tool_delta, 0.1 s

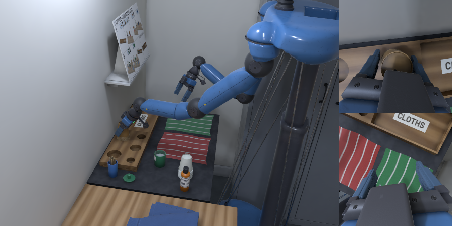R 102 919 1850, -44 88 -20, -41 0 91, 94. L -215 1027 1623, -46 85 24, 46 0 89, 70. Base. Camera 1101, 2 49 87, 100 -4 0

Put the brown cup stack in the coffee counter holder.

R500500500 L501500500500500500516 B500500500
